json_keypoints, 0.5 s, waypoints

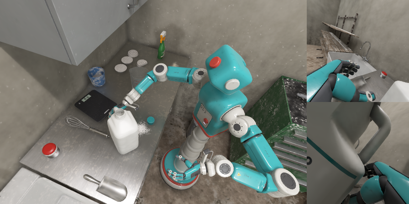R 492 -208 989, 48 41 -78, 81 14 57, 57, tips 7 0 82, 7 67 81, 1 65 82, -9 63 80, -18 64 70. L 373 161 1173, 51 -82 -26, -85 -53 0, 50, tips 10 -1 82, 14 -61 83, 2 -61 83, -8 -61 80, -18 -61 71. Camera 547 274 1748, -30 -54 -79, -91 41 7
{"right": {"points": [434.9, -256.5, 1082.2, 461.3, -213.2, 966.9, 523.5, -202.6, 1010.7], "thumb": [7.4, -0.4, 82.0], "index": [7.1, 67.3, 80.7], "middle": [0.5, 65.1, 82.3], "ring": [-8.6, 63.0, 80.2], "little": [-18.1, 63.6, 70.2]}, "left": {"points": [311.4, 259.1, 1204.5, 343.5, 142.5, 1172.8, 402.9, 179.9, 1172.8], "thumb": [9.6, -1.0, 82.0], "index": [13.9, -60.8, 82.6], "middle": [2.4, -61.3, 83.1], "ring": [-8.2, -61.4, 79.9], "little": [-17.6, -61.3, 71.1]}}

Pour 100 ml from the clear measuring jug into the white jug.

{"right": {"points": [437.7, -245.1, 1085.0, 463.3, -200.8, 970.6, 520.6, -186.4, 1011.6], "thumb": [11.4, -1.4, 82.0], "index": [18.8, 57.1, 83.6], "middle": [2.5, 62.0, 82.7], "ring": [-8.6, 62.8, 80.3], "little": [-18.1, 63.7, 70.7]}, "left": {"points": [308.2, 261.8, 1204.3, 340.5, 145.2, 1172.9, 399.6, 182.5, 1172.9], "thumb": [9.7, -1.0, 82.0], "little": [-17.8, -62.3, 70.6]}}
